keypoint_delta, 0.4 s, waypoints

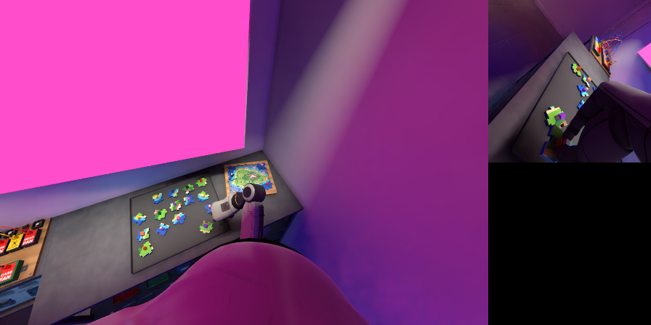R -104 777 318, -14 96 24, -95 -5 -32, 1, tips 20 42 148, 22 68 150, 8 54 76, -14 51 68. Base. Head 9 50. Camera 868, 0 76 65, 100 0 0

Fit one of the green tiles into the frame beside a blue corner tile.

R547500556523500500529500516t501511497i502489496m500499500r500500500 B500500500
